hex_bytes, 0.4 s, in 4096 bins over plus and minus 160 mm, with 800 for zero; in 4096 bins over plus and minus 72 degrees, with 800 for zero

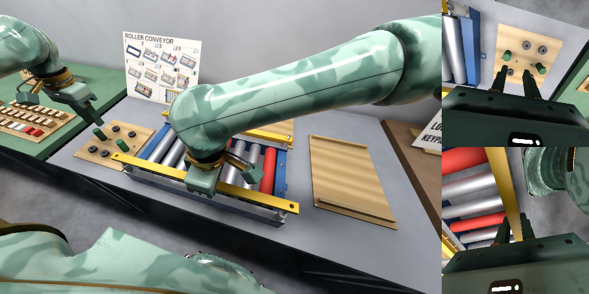R -18 336 148, 3 100 -1, -30 0 -95, 21. L -405 315 357, 0 100 0, -95 0 30, 33. Base. Head 17 52. Camera 470, 0 78 62, 100 0 0

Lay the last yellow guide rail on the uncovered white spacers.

800805875800800800FF2800800800800800800B37800800800800800
